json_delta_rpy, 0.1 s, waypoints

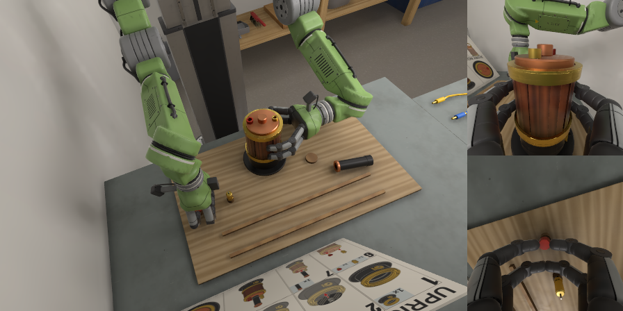R 582 -203 25, 0 0 -100, -97 26 0, 12, tips 18 -14 131, 18 14 130, -18 6 130, -18 -6 130. L 491 -1 100, 0 -100 -4, -100 0 0, 79, tips 18 45 146, 18 -50 147, -18 -50 146, -18 45 146. Base. Camera 880 -155 620, -58 10 -81, 35 93 -13

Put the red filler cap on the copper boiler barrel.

{"right": {"position": {"x": -0.4, "y": 0.6, "z": 26.6}, "rotation": {"roll": -0.2, "pitch": 0.4, "yaw": -0.4}, "grip": 0.00, "thumb": {"thumb_x": 0.0, "thumb_y": 4.5, "thumb_z": -2.2}, "index": {"index_x": 0.0, "index_y": -6.8, "index_z": -3.0}, "middle": {"middle_x": 0.0, "middle_y": -4.2, "middle_z": -2.8}, "ring": {"ring_x": 0.0, "ring_y": 4.9, "ring_z": -2.6}}, "left": {"position": {"x": -0.3, "y": 0.2, "z": 0.1}, "grip": 0.51, "thumb": {"thumb_x": 0.0, "thumb_y": -31.2, "thumb_z": -6.1}, "index": {"index_x": 0.0, "index_y": 47.0, "index_z": -10.1}, "middle": {"middle_x": 0.0, "middle_y": 49.0, "middle_z": -11.1}, "ring": {"ring_x": 0.0, "ring_y": -47.4, "ring_z": -13.0}}, "base": {"forward": -0.3, "left": -0.3, "turn_left": 0.0}}
